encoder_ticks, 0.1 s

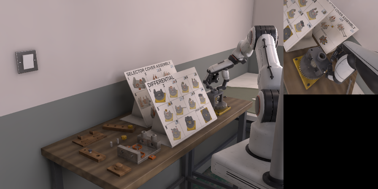R joints 46 48 62 18 89 -130, 638 -373 960, 7 6 -100, 72 69 9, 7, tips 24 47 154, 26 85 157, 9 64 89, -14 61 79, -31 60 72. Torso joints 516. Base. Camera -458 970 1457, 77 -57 -29, -60 -80 -2
2572,2597,2751,2252,3065,569,7,24,47,154,26,85,157,9,64,89,-14,61,79,-31,60,72,516,0,0,2048

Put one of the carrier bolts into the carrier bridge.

2562,2594,2741,2218,3064,597,8,24,46,155,26,84,156,9,64,89,-13,61,79,-32,60,72,515,0,0,2048
